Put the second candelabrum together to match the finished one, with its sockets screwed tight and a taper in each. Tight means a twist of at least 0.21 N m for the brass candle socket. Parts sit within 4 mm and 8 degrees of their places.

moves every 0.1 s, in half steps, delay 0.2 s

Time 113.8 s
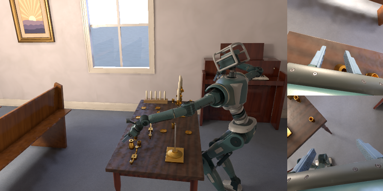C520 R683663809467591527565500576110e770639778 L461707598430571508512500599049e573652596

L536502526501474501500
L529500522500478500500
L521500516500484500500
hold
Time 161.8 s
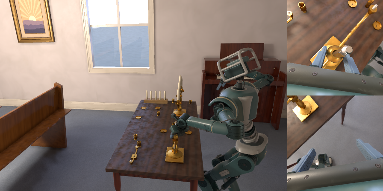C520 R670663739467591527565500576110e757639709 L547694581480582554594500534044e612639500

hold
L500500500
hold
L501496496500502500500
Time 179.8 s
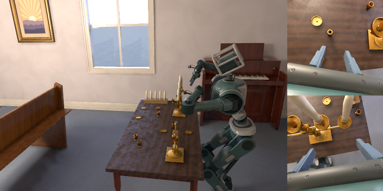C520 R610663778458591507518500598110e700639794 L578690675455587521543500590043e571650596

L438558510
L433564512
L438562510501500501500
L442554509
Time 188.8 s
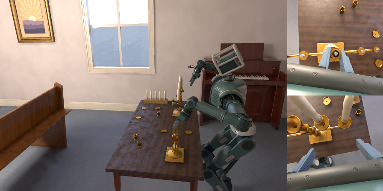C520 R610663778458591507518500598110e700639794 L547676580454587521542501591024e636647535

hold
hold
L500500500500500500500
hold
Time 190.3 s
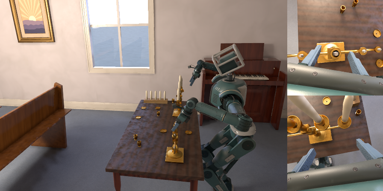C520 R610663778458591507518500598110e700639794 L547677580455587521542501591073e636647535

hold
L506498497500502500500
L516492493500504497500
L536484491499506496500
L562478492494510491500
L575486514495512489500
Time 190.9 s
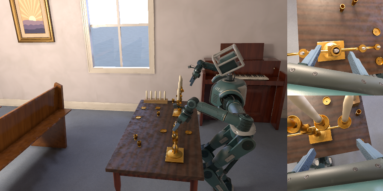C520 R610663778458591507518500598110e700639794 L553675578457588521545500589073e639647534

L560508553495512489500
L538530583496510490500
L525542595496508493500
L520546598496506493500
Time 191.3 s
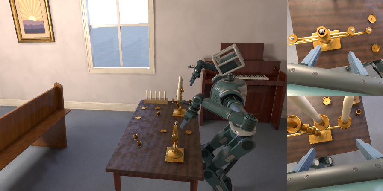C520 R610663778458591507518500598110e700639794 L564678591466592521552500585073e641647534

L517546598497506494500
L515544596497508494500
L517544595497508494500
L520546595497506494500e403512538
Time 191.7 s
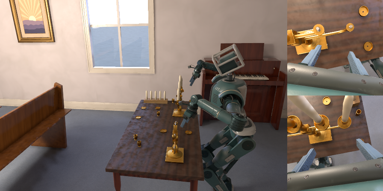C520 R610663778458591507518500598110e700639794 L568686610470593520556500583073e624648537

Re500500500 L523550592497506494500e406514544
L524556588499506496500
L527560585497506497500
L531562581496506496500
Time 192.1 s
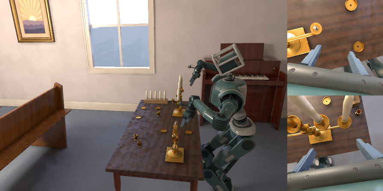C520 R610663778458591507518500598110e700640794 L573700633475595519560500580073e603652548

L536566574497504494500
L539570568499504496500
L539570563499506499500e455546569
L533560554499504499500e465540559
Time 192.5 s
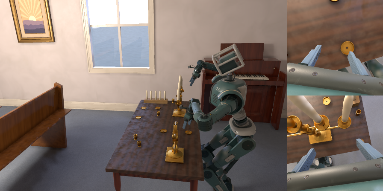C520 R610663778458591507518500598110e700639794 L580713647479596517563500578073e587662563

L523542536500502497500e481528541
L514526520500502497500
L506510509
hold
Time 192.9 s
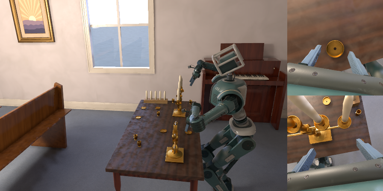C520 R610663778458591507518500598110e700639794 L586723656481597517565499576073e582669573

hold
L497514497
L496528499500500503500
L496532499
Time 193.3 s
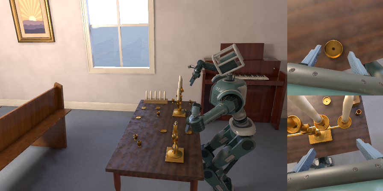C520 R610663778458591507518501598110e700639794 L585724656481597517565499576073e582669573

L497528500
L499516499
hold
hold
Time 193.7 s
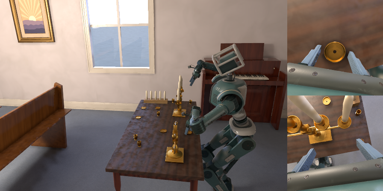C520 R610663778458591507518500598110e700639794 L585730656480597517565500576073e584672573

hold
L500500500500500500460
L500500500500500500460
L500500500500500500460
L500500500500500500460
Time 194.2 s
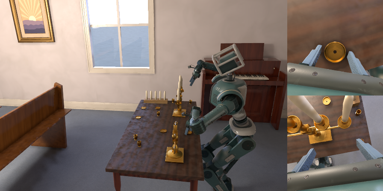C520 R610663778458591507518500598110e700639794 L585730656480597517565500576061e584672573

L500500500500500500490
L500500500500500500490
L500500500500500500490
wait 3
L500494500
L500480500
L499458493
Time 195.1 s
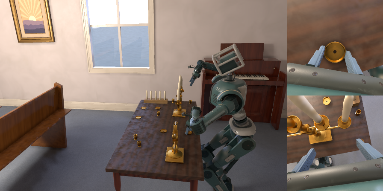C520 R610663778458591507518500598110e700639794 L585729656480597517565500576054e584672573

L495436480
L488424464
L482422447
L480426436
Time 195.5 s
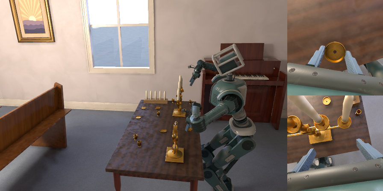C520 R610663778458591507518501598110e700639794 L583717652480596517565500576054e584665568

L478426432
L478426432
L480426433
L478428432
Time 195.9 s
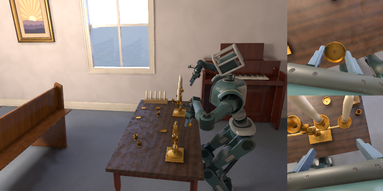C520 R610663778458591507518501598110e700639794 L578698635480596517565500576054e596654553

L477430430
L476432429499498499500
L473436426
L470442423
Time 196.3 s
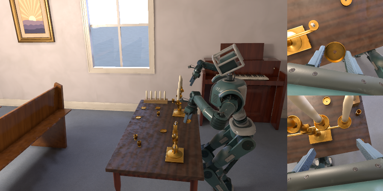C520 R610663778458591507518501598110e700639794 L573682620480597517564500577054e609648544

L469446419
L469450416
L467454415
L466460413
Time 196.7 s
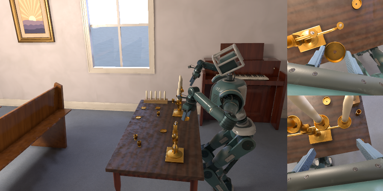C520 R610663778458591507518501598110e700639794 L567672604480597517564500577054e620647539

L465464412
L465468415
L466474419
L473486435
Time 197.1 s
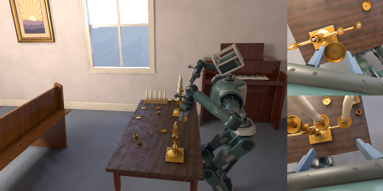C520 R610663778458591507518501598110e700639794 L559663582480597517564500577054e624646537

L482502459
L492510480
L497506491
hold
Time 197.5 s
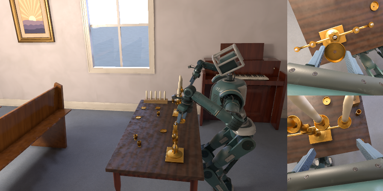C520 R610663778458591507518500598110e700639794 L556663574480597516564500577054e625646537

hold
hold
L491502508
L481504515
L471508522
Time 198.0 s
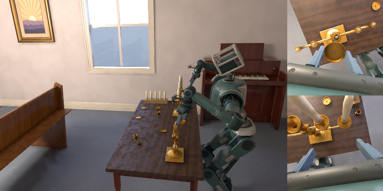C520 R610663778458591507518500598110e700639794 L556663574480597516564500577054e625646537

L466510528
Re500502500 L471514522e476494510
L484514512
L493508504
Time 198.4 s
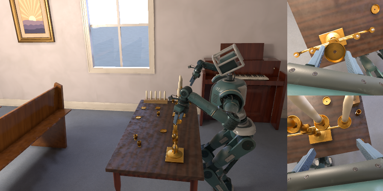C520 R610663778458591507518500598110e700640794 L549665579480597516564500577054e618646539

L499504501
hold
hold
hold
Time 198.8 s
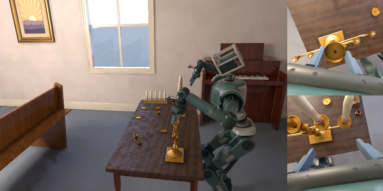C520 R610663778458591507518500598110e700640794 L548667580480597516564500577054e618646539

L500500497
L500502497
L501504499
L501508499
L500510500
L500510500
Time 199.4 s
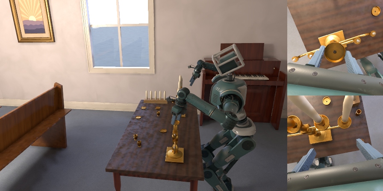C520 R610663778458591507518501598110e700640794 L548668580480597516564500577054e619646539

L500508500
L500508500
hold
hold
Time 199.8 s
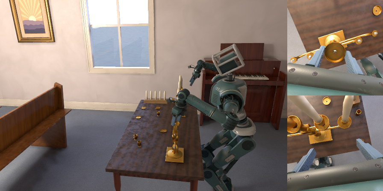C520 R610663778458591507518501598110e700640794 L548670580480597516564500577054e620647539

hold
hold
R501512507500496497460 L500502500500500500519
R505528517499492493460
R508550531497486489460
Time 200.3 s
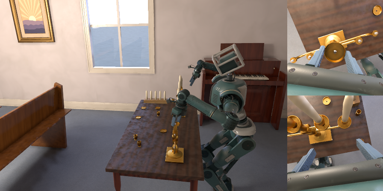C520 R610664778459591507517500599108e701639794 L548670580480597516564500577057e620647539

R512572544499480484460 L501498499
R515584553499476482460 L509494492501494501500
R516588557499474479467 L519488485503488503500
R517590558502474479500 L536488485506478506500
